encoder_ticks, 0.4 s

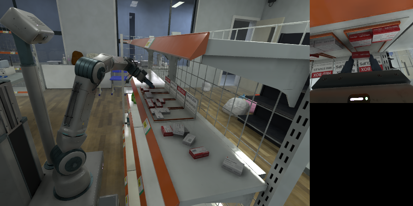R joints -35 18 30 83 -60 66 -96, 497 414 1008, 78 -1 -62, 5 100 4, 47. Torso joints 257. Base. Camera 290 -560 1280, 22 90 -38, 98 -21 5
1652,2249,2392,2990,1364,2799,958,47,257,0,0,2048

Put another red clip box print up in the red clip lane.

1648,2257,2395,2987,1349,2792,928,37,257,0,0,2048
